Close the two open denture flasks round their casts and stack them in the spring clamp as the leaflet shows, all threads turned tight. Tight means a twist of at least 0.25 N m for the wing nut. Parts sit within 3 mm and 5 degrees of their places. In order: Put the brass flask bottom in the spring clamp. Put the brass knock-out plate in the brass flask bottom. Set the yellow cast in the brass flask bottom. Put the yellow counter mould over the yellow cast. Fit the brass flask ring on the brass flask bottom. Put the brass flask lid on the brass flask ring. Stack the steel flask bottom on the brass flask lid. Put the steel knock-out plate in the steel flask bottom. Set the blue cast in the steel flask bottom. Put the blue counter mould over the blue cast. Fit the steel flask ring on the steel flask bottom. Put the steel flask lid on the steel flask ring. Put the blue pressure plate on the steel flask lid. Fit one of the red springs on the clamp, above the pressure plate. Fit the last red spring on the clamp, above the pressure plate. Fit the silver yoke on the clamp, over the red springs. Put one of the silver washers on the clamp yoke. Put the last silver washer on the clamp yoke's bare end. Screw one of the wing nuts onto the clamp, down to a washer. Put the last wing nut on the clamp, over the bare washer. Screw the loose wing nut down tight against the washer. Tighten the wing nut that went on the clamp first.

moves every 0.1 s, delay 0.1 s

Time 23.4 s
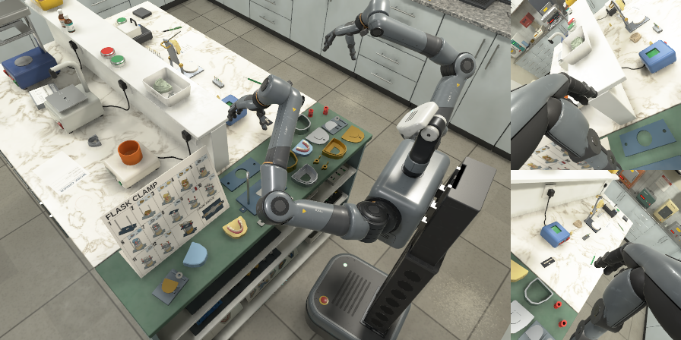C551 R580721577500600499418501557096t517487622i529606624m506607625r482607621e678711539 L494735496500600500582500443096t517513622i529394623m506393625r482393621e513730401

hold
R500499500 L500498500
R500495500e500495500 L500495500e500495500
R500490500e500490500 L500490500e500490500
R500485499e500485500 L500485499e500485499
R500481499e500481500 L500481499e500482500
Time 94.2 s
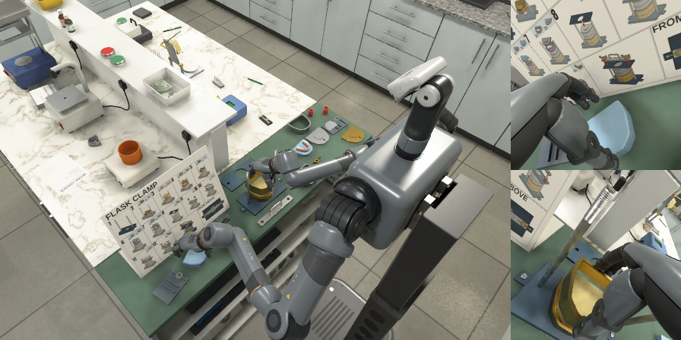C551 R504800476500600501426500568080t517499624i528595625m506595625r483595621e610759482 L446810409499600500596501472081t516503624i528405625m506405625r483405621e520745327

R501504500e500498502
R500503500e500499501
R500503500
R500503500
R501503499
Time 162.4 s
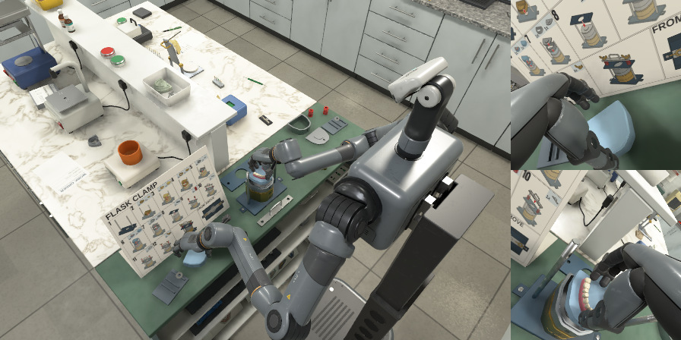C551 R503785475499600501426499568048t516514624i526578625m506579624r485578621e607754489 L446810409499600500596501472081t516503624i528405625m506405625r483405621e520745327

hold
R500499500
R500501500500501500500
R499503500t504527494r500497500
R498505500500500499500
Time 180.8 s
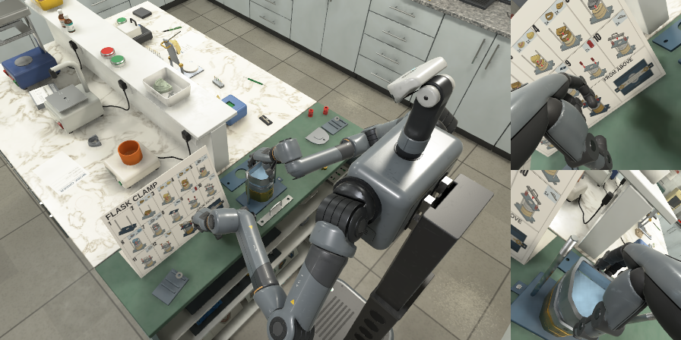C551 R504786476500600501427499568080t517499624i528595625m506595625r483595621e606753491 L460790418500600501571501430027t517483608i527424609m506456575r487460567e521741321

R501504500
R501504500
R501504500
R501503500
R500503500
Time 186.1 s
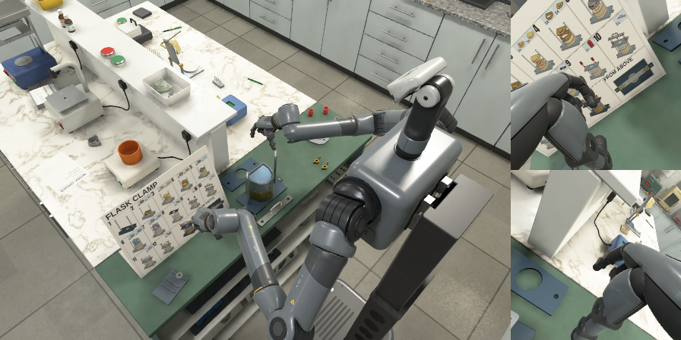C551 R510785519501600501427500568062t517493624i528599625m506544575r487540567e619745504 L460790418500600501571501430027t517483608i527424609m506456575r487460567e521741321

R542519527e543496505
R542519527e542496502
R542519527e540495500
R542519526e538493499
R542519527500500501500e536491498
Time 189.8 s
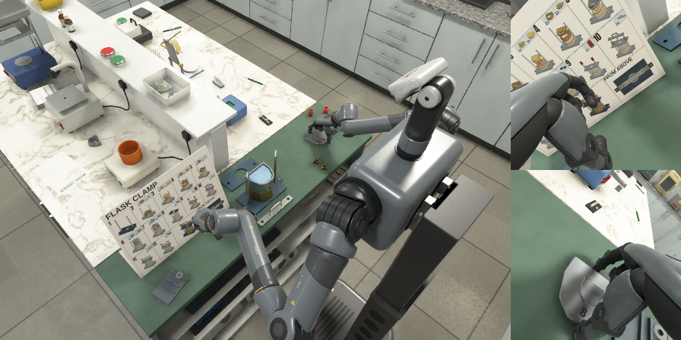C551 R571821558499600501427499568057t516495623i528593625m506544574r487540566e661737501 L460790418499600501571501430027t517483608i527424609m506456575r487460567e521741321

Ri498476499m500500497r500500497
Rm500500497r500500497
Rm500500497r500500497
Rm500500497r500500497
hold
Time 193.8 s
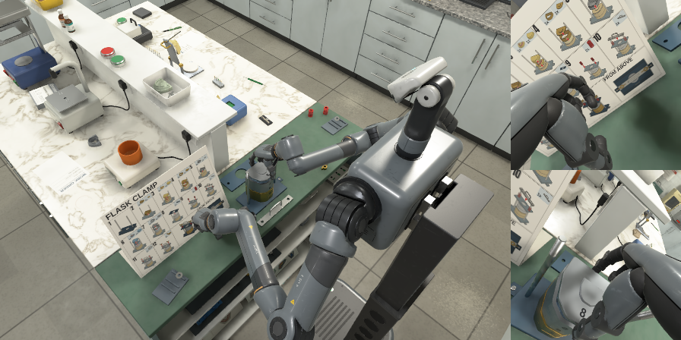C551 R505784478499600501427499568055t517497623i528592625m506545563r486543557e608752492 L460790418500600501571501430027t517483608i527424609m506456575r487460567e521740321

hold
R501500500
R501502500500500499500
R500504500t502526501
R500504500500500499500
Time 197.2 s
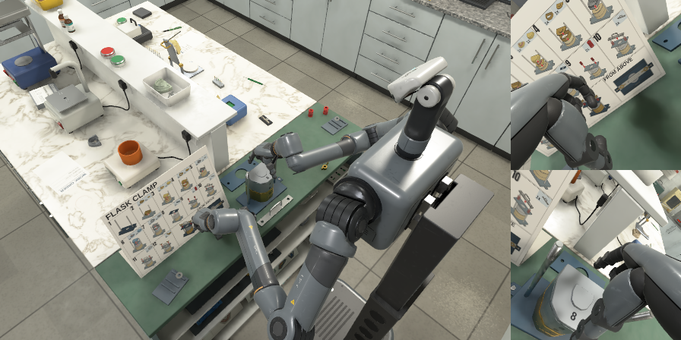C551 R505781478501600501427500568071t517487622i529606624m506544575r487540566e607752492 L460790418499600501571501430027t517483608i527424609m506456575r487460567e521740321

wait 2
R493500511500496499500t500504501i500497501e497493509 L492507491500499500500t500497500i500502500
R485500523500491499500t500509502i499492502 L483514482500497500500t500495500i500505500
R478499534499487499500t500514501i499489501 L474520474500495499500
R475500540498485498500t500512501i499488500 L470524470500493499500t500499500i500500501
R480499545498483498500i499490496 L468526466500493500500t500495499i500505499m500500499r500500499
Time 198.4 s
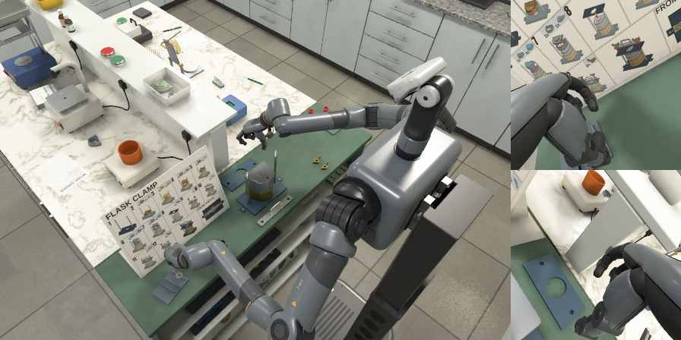C551 R498781512507600500404507528037t517507620i527577610m506544575r487540566e610737509 L435810392501600500582499443012t517474606i526435607m506456574r487460565e520740321

R523512526499483497500t500506495i500497499 L491507490
R512519515499483497500t500508503i499489497m500500498r500500498 L498502497500499501500m500500501
R499526503499482497500t500501498i500499500m500500501r500500501
R490531495500482497500t501506496i500496499m500500499r500500499 L500500500
R482536488500483497500t500498495i500506502m500500501r500500501
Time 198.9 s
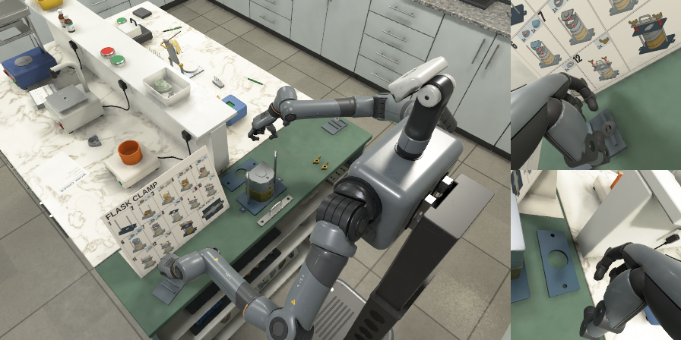C551 R505791521512599502401512495023t517518611i526572608m506544574r487540566e610734511 L432812389500600500584500445017t517477607i526430609m506457575r487460567e520740322

R478539483500484498500
R477540481501484498500
R479538482501485498500 L500500500
R483530486501488499500
R487521490500491499500
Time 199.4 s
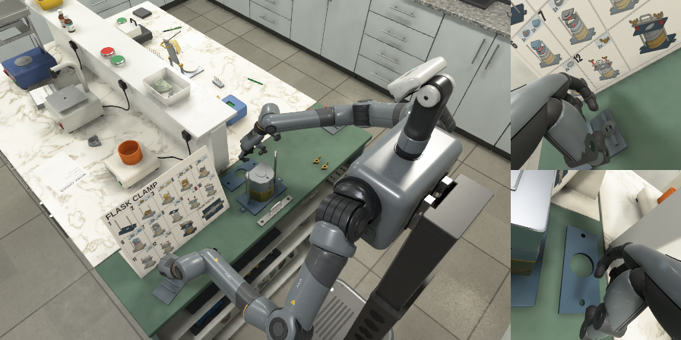C551 R494811512516599506407517467027t517517608i527576609m506544575r487540567e591736501 L432812389500600500584500445017t517477607i526430609m506456575r487460567e520740322

R493511495
R498504498
hold
hold
hold
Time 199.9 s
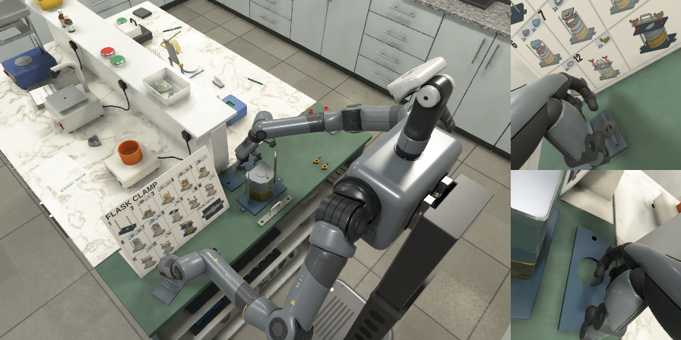C551 R491816510516598507409518462027t517517608i527576609m506544575r487540567e586735498 L432812389500600500584500445017t517477607i526430609m506456575r487460567e520740322

hold
L499501500
hold
L500500501
hold
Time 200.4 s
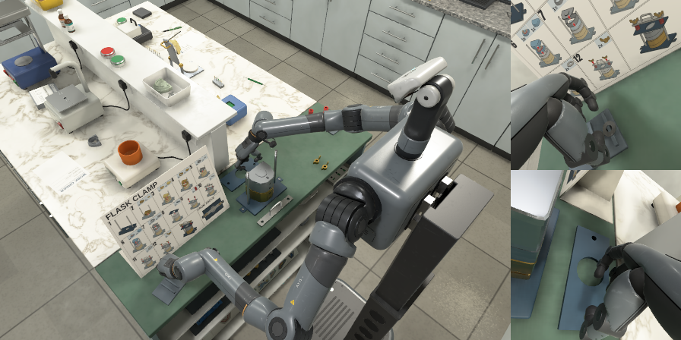C551 R491816510516598507409518462027t517517608i527576609m506544575r487540567e586735498 L432813389500600500584500445017t517477607i526430609m506456575r487460567e520740322

hold
hold
R500508499
R500516498500499501500
R500517498
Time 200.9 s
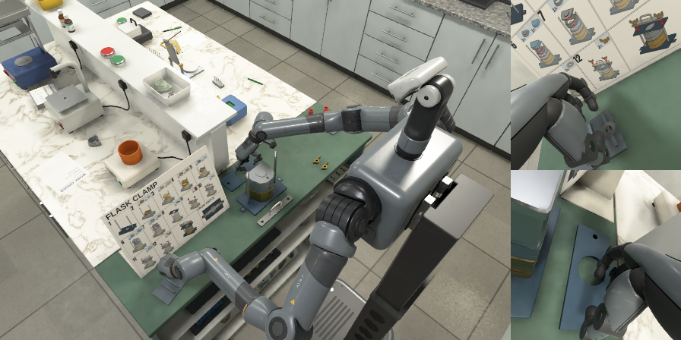C551 R492819510516598507409517461027t517517608i527576609m506544575r487540567e585736496 L432813389500600500584500445017t517477607i526430609m506456575r487460567e520741322

R501513500
R506507504500502500500
R512503508500503500500
R516501511500504500500 L500499500
R517500512500505500500
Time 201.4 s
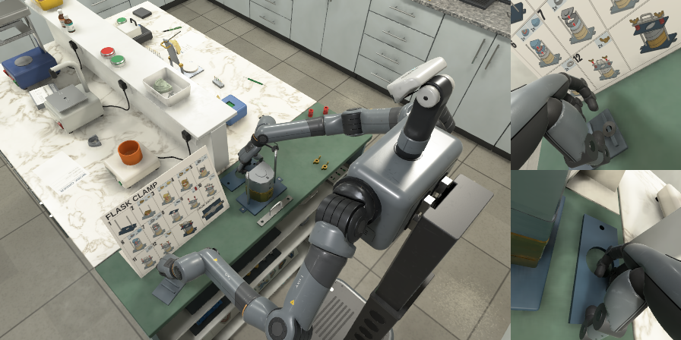C551 R495822512516599507408517464028t517517608i527578610m506544575r487540567e588738497 L431813389500600500584500445017t517477607i526430609m506456575r487460567e520740322

R519500514500505500500i500497499
R518500513500504500500
R518500512500504500500i500497499e519501512
R517500511500504500500
R518500512500505500500
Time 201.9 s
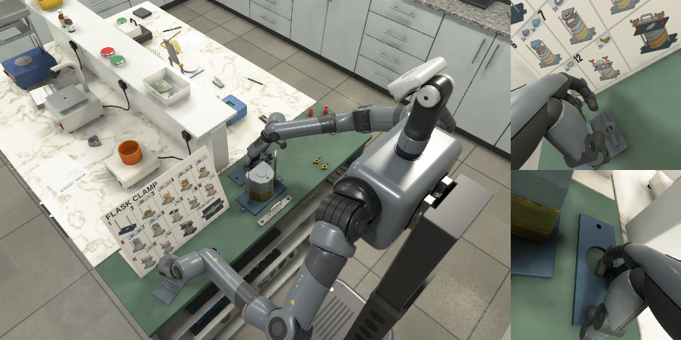C551 R504823519516599506405517472028t517517608i527577609m506544575r487540567e599740503 L431813389500600500584500445017t517477607i526430609m506456575r487460567e520740322

R518500512500505500500i500497500
R518500512500504500500
R517500511500504500500
R517500512500504500500
R517500511499504500500i500498499
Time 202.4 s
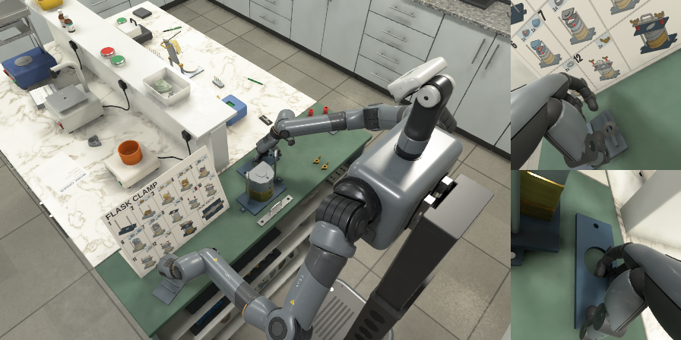C551 R513823525516599504403517480027t517517608i527576609m506544575r487540567e609740506 L431813389500600500584500445017t517477607i526430609m506456575r487460567e520740322

R518500511499505500500
R518500512500505500500
R517500512500504500500
R517500511500504500500
R517500511500505500500
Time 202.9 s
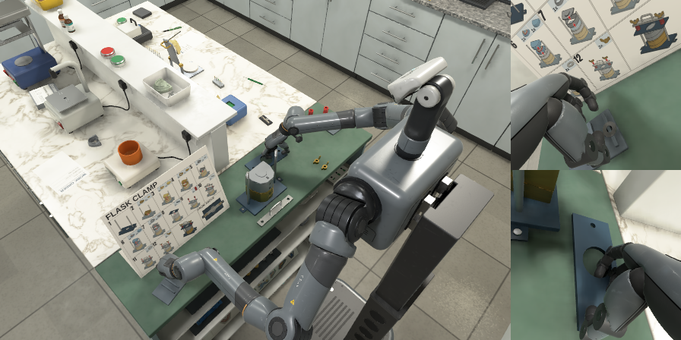C551 R522823531516599502402517488027t517517608i527576609m506544575r487540567e618741508 L431812389500600500584500445017t517477607i526430609m506456575r487460567e520740322

R518500511500505500500
R518500512500504500500i500499500
R516499511500504500500
R510494507
R504490501500503500500t500503500i500499500
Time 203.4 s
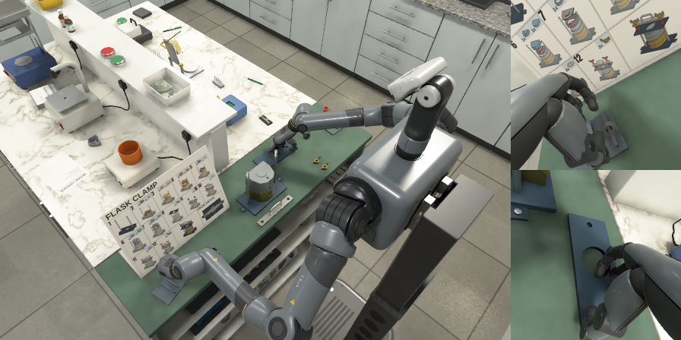C551 R531822536517599501402517495027t517517608i527576609m506544575r487540567e625740509 L431812389500600500584500445017t517477607i526430609m506456575r487460567e520740322

R499491497500508501500t500508500i500499500
R498495495501513502500
R498498494502516503500t501505499i500494498m500500499r500500499
R498500493502517504500t500498500i500498500m500500501r500499500e510510491
R498500492502517504500t500502500i499493500
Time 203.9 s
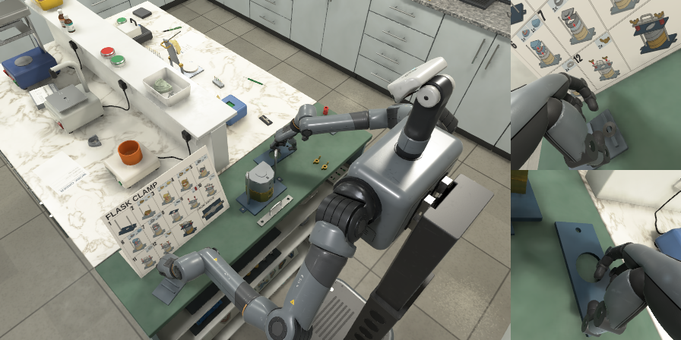C551 R530819533512599500403512519018t518524607i526571608m506544574r487540566e630743506 L431812389500600500584500445017t517477607i526430609m506456575r487460567e520740322

R498500492502518504500t500500501i500496501m500500501r500500501
R497500493502518504500t500502500
R497501493502518504500t500502500i500496500
R497500493502518504500t500503500
R498500492502518503500i500497500
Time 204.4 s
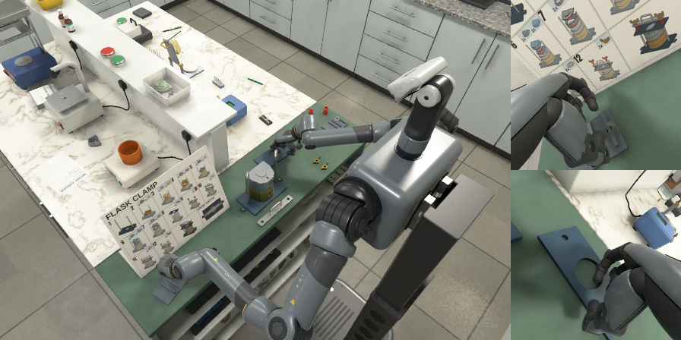C551 R528819529505600500414504550013t518526608i526565609m506544575r487540567e633752497 L431812389500600500584500445017t517477607i526430609m506456575r487460567e520740322

R498500492502518504500t500501499i500498499
R498500493502518504500t501509496i499490495m500500497r500500498
R499501493502517503500t499500500i500500501m500500499r500500499
R498501493502516503500t500503500i500497500
R498500495502511502500t499497502i500505503m500500501r500500501
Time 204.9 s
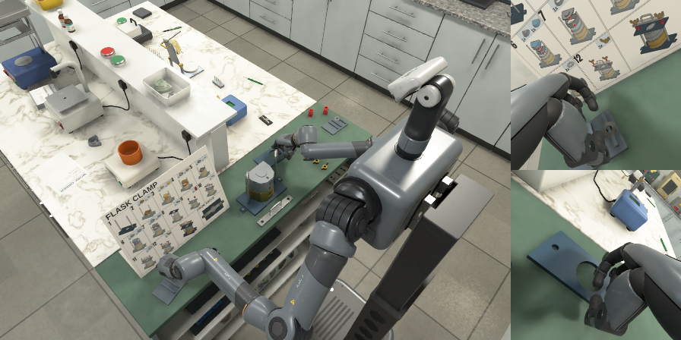C551 R526819526498600502434497575006t517530607i525561608m506544574r487540566e631759486 L431812389500600500584500445017t517477607i526430609m506456575r487460567e520740322

Rm500500501
hold
hold
R499506500500503500500
R497511498499506500500
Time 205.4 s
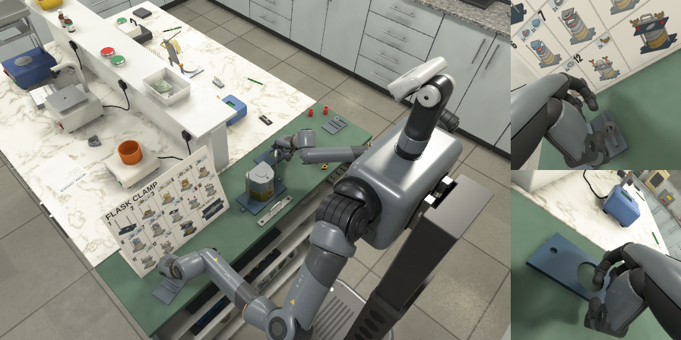C551 R526820525498600503439496579009t517529608i525564609m506544575r487540567e630760484 L431812389500600500584500445017t517477607i526430609m506456575r487460567e520740322

R497511498499505500500
R498508499
R499506499
R501506500
hold
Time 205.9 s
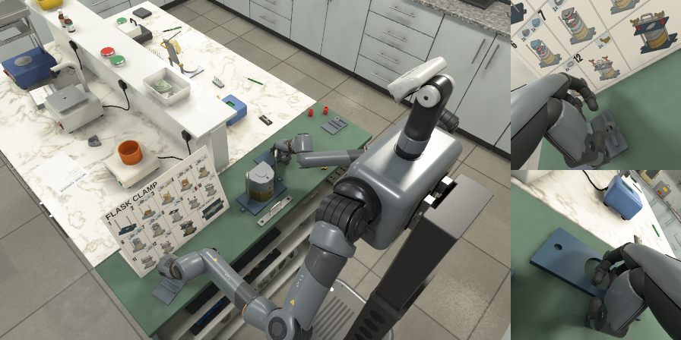C551 R525824524498600502442497581009t517529607i525564609m506544575r487540567e627761482 L431812389500600500584500445017t517477607i526430609m506456575r487460567e520740322

hold
Rt500502501i500497500
Rt500504501i500495500
hold
Ri499495500
Rt500502500i500495500
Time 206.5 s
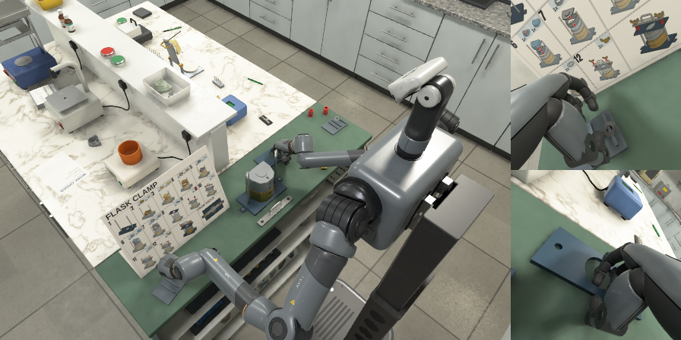C551 R525824524498600502442497581003t517532607i525559609m506544575r487540567e627761482 L431812389500600500584500445017t517477607i526430609m506456575r487460567e520740322

Rt500502500i500500499
Rt500498500i500499499
Rt501505497i500493496m500500499r500500499
Rt502511495i499487493m500500497r500500497
Rt502516493i498483490
Rm500500497r500500497
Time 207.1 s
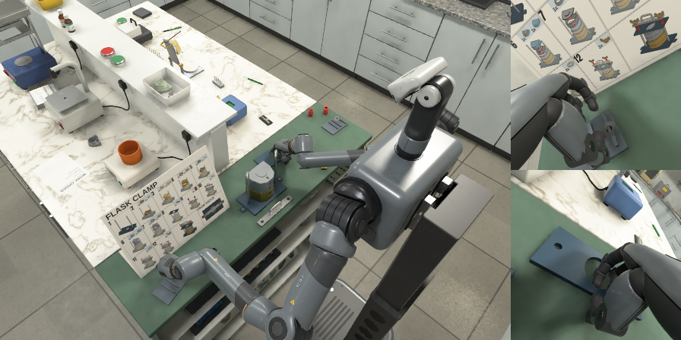C551 R525824525498600502442497582000t518533606i525557608m506544573r487540565e627761482 L431812389500600500584500445017t517477607i526430609m506456575r487460567e520740322

Rt503517492i499483490m500500497r500500497
Rm500500497r500500497
Rm500500497r500500497
hold
R501501500499500499500m500500497r500500497
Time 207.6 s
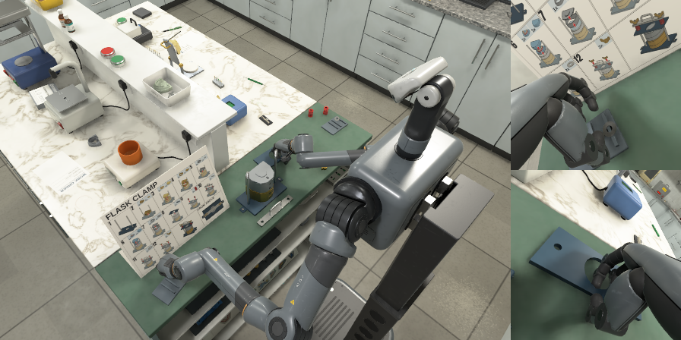C551 R525824525498600503442497582000t518534607i525556609m506544569r487540561e627761482 L431812389500600500584500445017t517477607i526430609m506456575r487460567e520740322

R500497501494500494500
R499491502489500490500
R500486501487500489500t503517491m500500497r500501499e484491516
R502485498488499489500
R507490492493498493500
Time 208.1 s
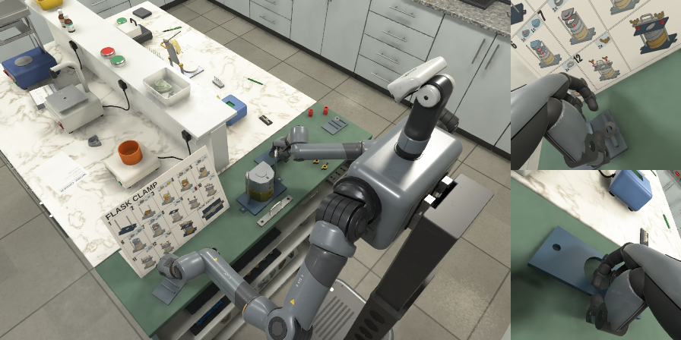C551 R526821525512599487444517581000t517534607i525556610m506544565r487541558e621758488 L431813389500600500584500445017t517477607i526430609m506456575r487460567e520741322

R511493488497498498500t503516491i499483487m500501499r500501499
R515496486500498500500
R515497487500497500500
R514499487
R513499488500498500500
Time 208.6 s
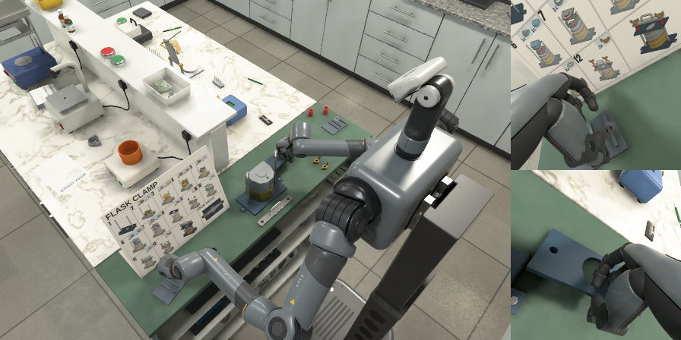C551 R532819518516597484441523578000t516534607i525556610m506545563r487542557e628760486 L431812389500600500584500445017t517477607i526430609m506456575r487460567e520740322

R514499487500498500500
R514498487500497500500
R514498487
R513499487500498501500
R510503490504498505500
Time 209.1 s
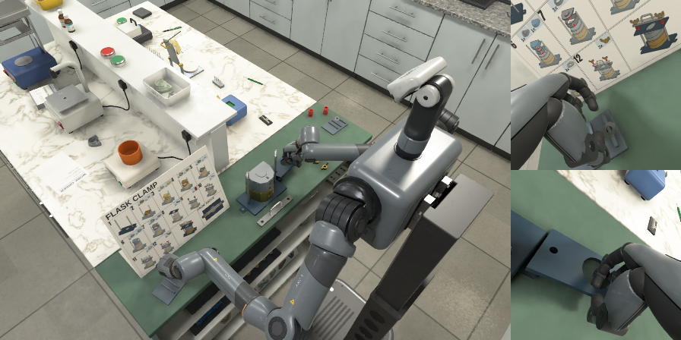C551 R540819512517597485438522576000t516534607i525556610m506545563r487542557e637761482 L431812389500600500584500445017t517477607i526430609m506456575r487460567e520740322

R507505494509499509500e523500490
R505507496512500512500e523501487
R503507497512500512500e520502485
R502505497508500508500e512502489
hold
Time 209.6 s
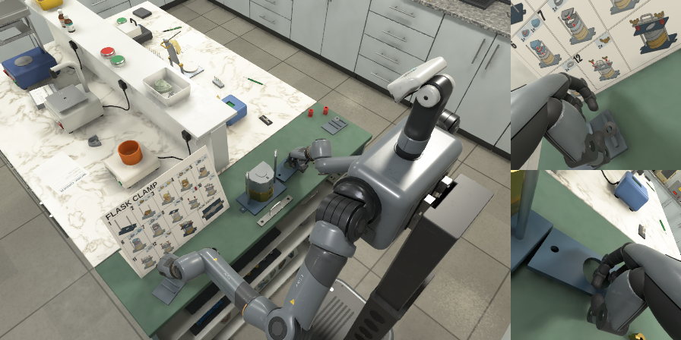C551 R542822509500600501436499577000t516534607i525556610m506545563r487542557e647761476 L431812389500600500584500445017t517477607i526430609m506456575r487460567e520741322

hold
hold
R500500500t502508496i499491494
Rt500501500i500500501
R500499500t500499500i500501500
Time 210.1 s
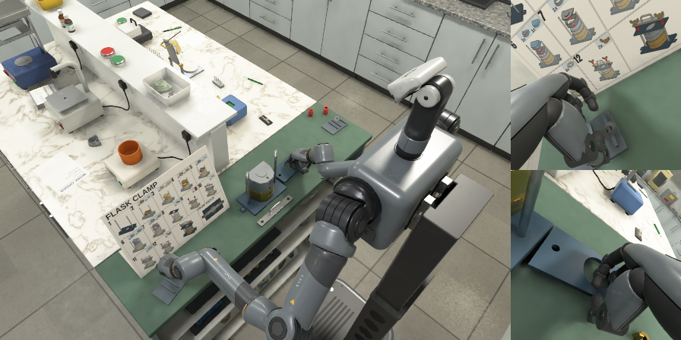C551 R542822509498600502436497577000t516534607i525556610m506545563r487542557e647761476 L431812389500600500584500445017t517477607i526430609m506456575r487460567e520741322

Rt500498500i500502500
Rt500498499i500502499
Rt500497500i500503500
Rt501493501i501508499m500499504r500499504
R500499500t501495500m500498507r500498506
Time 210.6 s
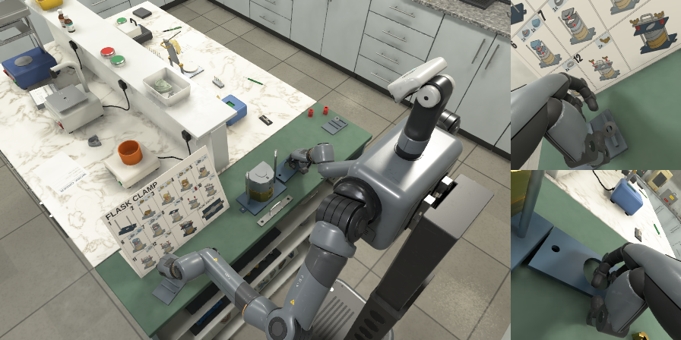C551 R542822509498600502436497577007t516530607i525561610m506545564r487542557e647761476 L431813389500600500584500445017t517477607i526430609m506456575r487460567e520741322

R500491500t501497500i500505499m500499508r500498507
R500482500i500501500m500500507r500499506
R501479500r500500504
R501481500m500500503
R500489500
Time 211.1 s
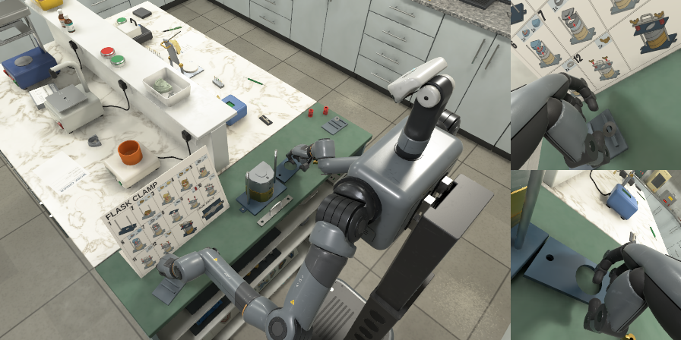C551 R542814509498600502436497577011t517527607i526565609m506544574r487540566e648761477 L431812389500600500584500445017t517477607i526430609m506456575r487460567e520741322

Rr500500501
hold
R500500500
hold
Rt500498504i500504506m500500505
Rt500487513i501517514m500505522
Rt500476516i503531515m500527543
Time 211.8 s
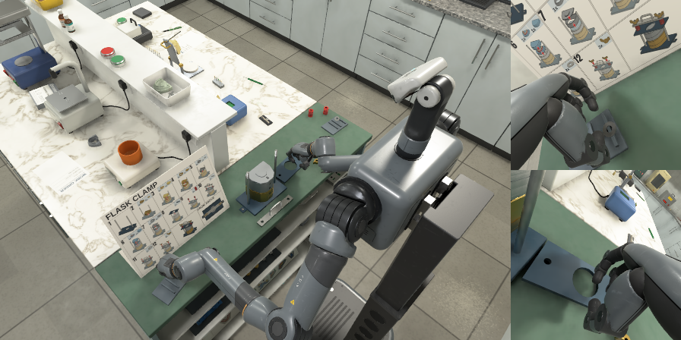C551 R542813509498600502436497577017t517524612i526571616m506543581r487540567e648761477 L431812389500600500584500445017t517477607i526430609m506456575r487460567e520741322

Rt500469511i503532508m500552544
Rt500472503i502524500m500553528
Rt500482499m500540508
Rm500520500
hold
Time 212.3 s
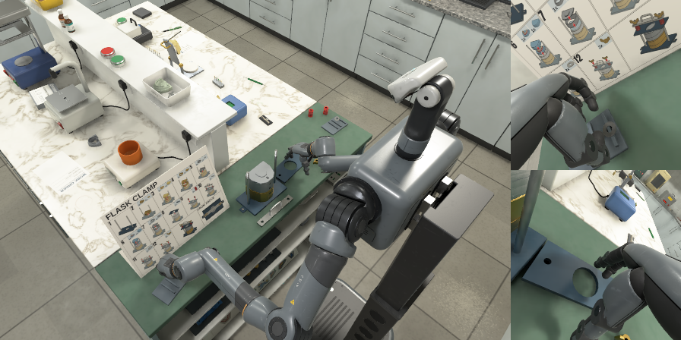C551 R542813509498600502436497577096t517488622i529606623m506604625r487540567e648761477 L431812389500600500584500445017t517477607i526430609m506456575r487460567e520741322

hold
hold
R494500505498494501500t500506502i500495502m500495500
R488500509497489501500
R485500512497487501500
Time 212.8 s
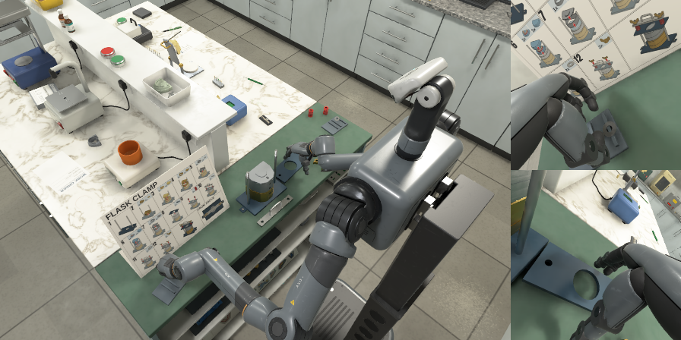C551 R539813511498600500430498571096t517491623i529603625m506603625r487540567e647759480 L431812389500600500584500445017t517477607i526430609m506456575r487460567e520741322

R486500510497488502500m500501500
R492499506498493501500t500508502i500497501m500498500r500500499
R498499502t500501500i500499500m500499500r500501500
Rt500505501i500498501m500497500r500500499
Rt500514502i500493501m500492500r500500497
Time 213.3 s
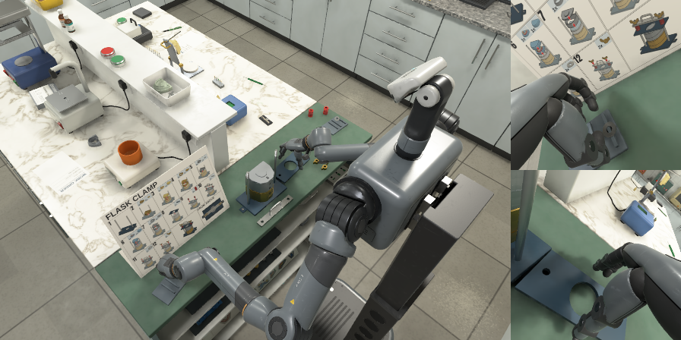C551 R536813514497600497422500563087t517497624i528598626m506601625r487541566e645757485 L431812389500600500584500445017t517477607i526430609m506456575r487460567e520741322

R500501500t500499500i500502499m500500499r500500501
R498507500t500506501i500499500m500496500r500500499
R498513500499500500500t500489498i500504499m500503500r500500502
R498515500i500502499
R499513499t500492498
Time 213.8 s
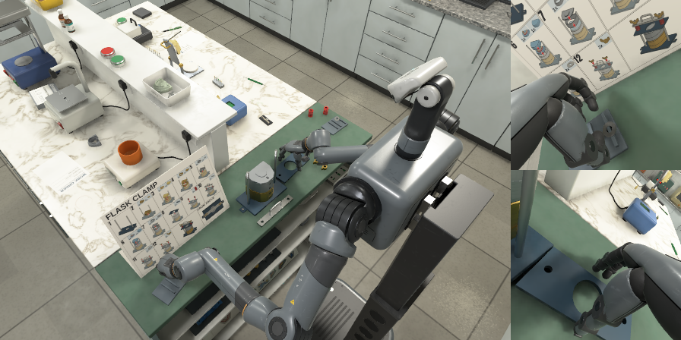C551 R535818514497600496422500563086t517497625i528598625m506599625r487540566e644758484 L431812389500600500584500445017t517477607i526430609m506456575r487460567e520741322

R500507499
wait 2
Rt500503500i500497500m500498500
Rt500508500i499491500m500492500
Ri499494500m500498500
Rt500507501i500497501m500496500r500500499
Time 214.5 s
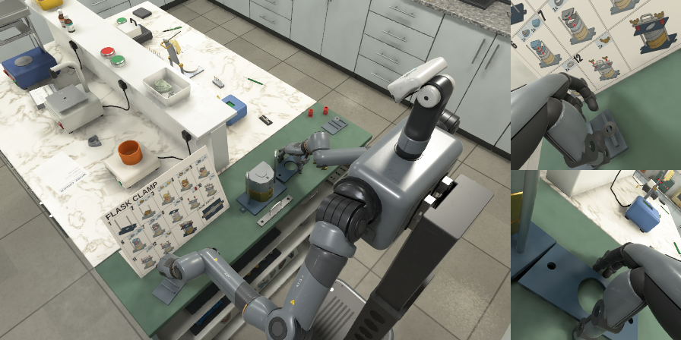C551 R535819513497600496422500563080t517499624i528594625m506596625r487540567e644759484 L431812389500600500584500445017t517477607i526430609m506456575r487460567e520741322

Rt501516501i500493501m500492500r500500497
Rt501527500i499487501m500486499
Rt501528499i499486500r500500497
Rt502529498i499484500m500486499r500500497
Rr500500497
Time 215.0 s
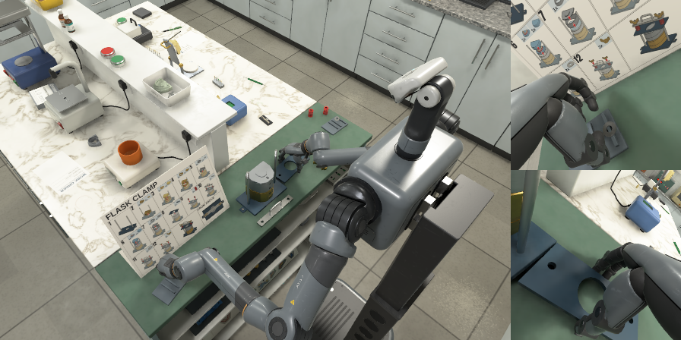C551 R535820513497600496422500563074t516502624i528593625m506593624r487540563e644759484 L431812389500600500584500445017t517477607i526430609m506456575r487460567e520741322

Rr500500497
Rr500500497
R500498501
R500487501r500501498e503495507
R499473502
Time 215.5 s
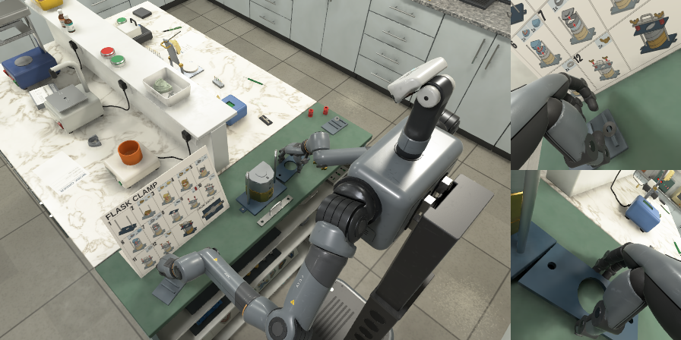C551 R535819513497600496422500563074t516502624i528593625m506593624r487541559e644758485 L431813389500600500584500445017t517477607i526430609m506456575r487460567e520741322

R495458504
R492450506r500501498
R489446509501501500500
R487446511
R487446512
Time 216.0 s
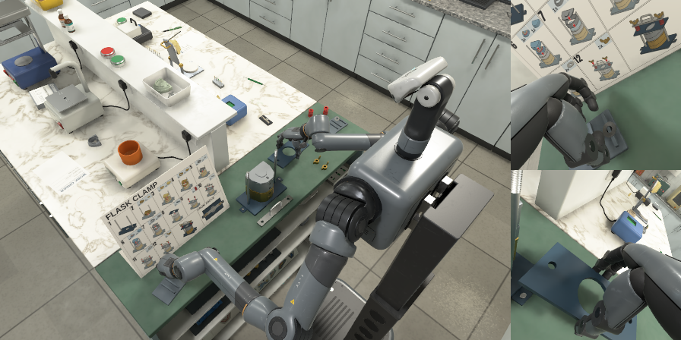C551 R531795518497600497423500564074t516502624i528593625m506593625r487542556e641754492 L431812389500600500584500445017t517477607i526430609m506456575r487460567e520740322

R487447512501501500500e482488520
R488447512e480487520
R488447510500501499500e478487519
R486447503500501499500e474487517
R483451494501502500500e471489513
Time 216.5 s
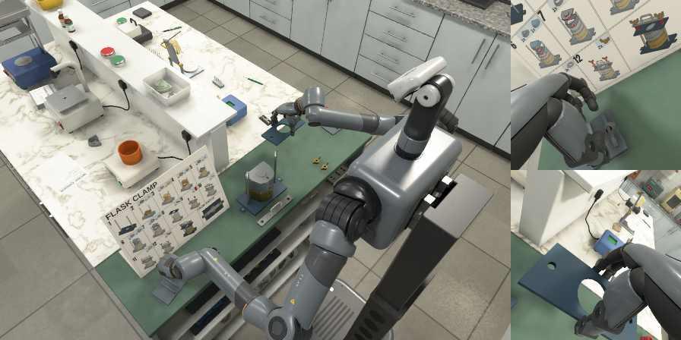C551 R524768523498600498424500565074t516502624i528593625m506593625r487542556e630748502 L431812389500600500584500445017t517477607i526430609m506456575r487460567e520740322

R480464478e470494506
R479479462501501499500e470499499
R481493453501501499500e473504493
R483502450e476507489
R484506449501501500500e477508486
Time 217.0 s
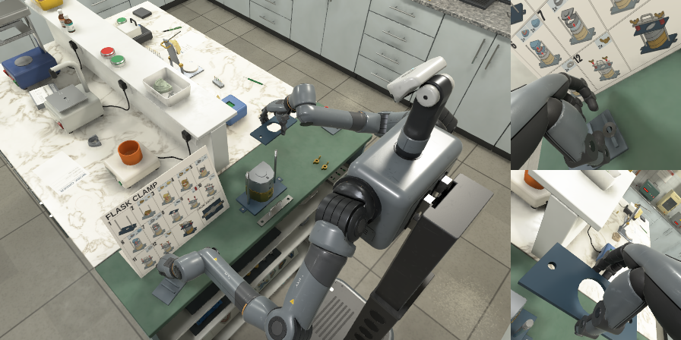C551 R514759504499600499426500567074t516502624i528593625m506593625r487542556e615748500 L431813389500600500584500445017t517477607i526430609m506456575r487460567e520741322

R484506450e476506485
R484506452500501500500e476505485
R485506455
R488504463
R492502472500500500500
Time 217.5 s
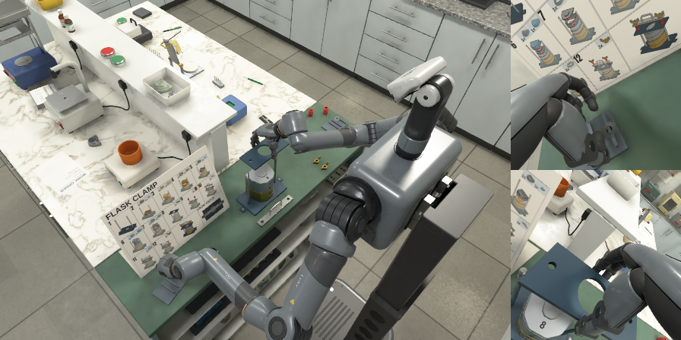C551 R505763480499600500427499568074t516502624i528593625m506593625r487542556e604751492 L431813389500600500584500445017t517477607i526430609m506456575r487460567e520740322

R497499486
R500498496500500500500
hold
R501497500
hold
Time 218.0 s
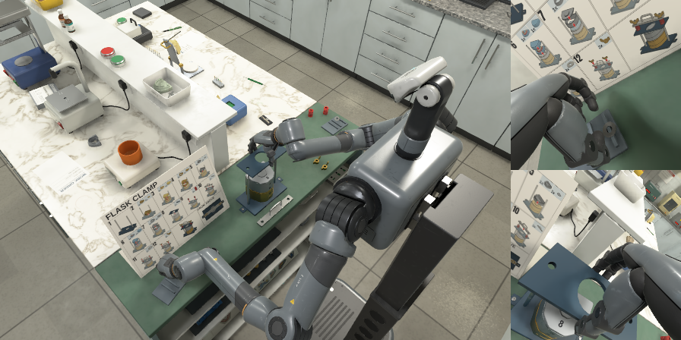C551 R504764477499600500427499568074t516502624i528593625m506593625r487542556e602751491 L431813389500600500584500445017t517477607i526430609m506456575r487460567e520740322

R500499499500500499500
R501502499501500499500
R501504499501501499500
R501504500501501499500
R501503500
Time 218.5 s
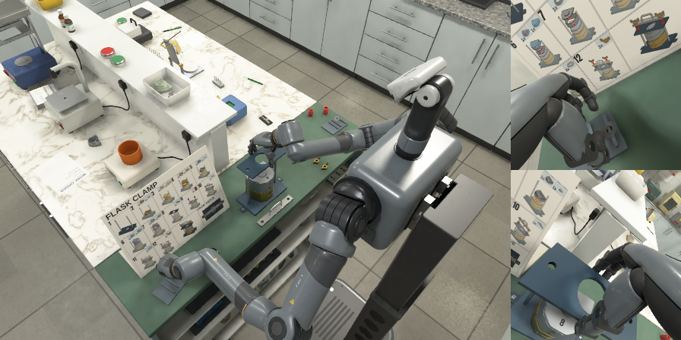C551 R504766476501600502427500569074t516502624i528593625m506593625r487542556e601751490 L431813389500600500584500445017t517477607i526430609m506456575r487460567e520740322

R501503500
R501503499
R501503499
R501503499
hold
